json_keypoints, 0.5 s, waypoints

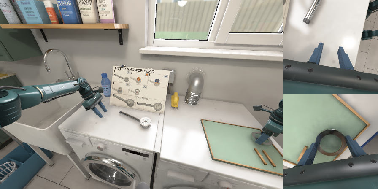R 443 -615 39, -1 -1 -100, 55 -84 0, 76. L 582 245 71, -11 -44 -89, -97 23 1, 40. Base. Camera 118 1 513, 84 1 -55, 1 -100 0
{"right": {"points": [444.1, -614.3, 158.5, 416.7, -574.8, 38.5, 469.4, -655.2, 38.5]}, "left": {"points": [595.0, 297.0, 178.1, 552.8, 251.6, 71.1, 610.9, 237.8, 70.7]}, "base": [0.0, 0.0, 0.000]}

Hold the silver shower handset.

{"right": {"points": [461.9, -522.5, 196.9, 427.5, -492.8, 77.1, 495.4, -552.2, 76.8]}, "left": {"points": [620.3, 266.5, 194.0, 578.7, 220.6, 87.0, 637.0, 207.7, 86.5]}}
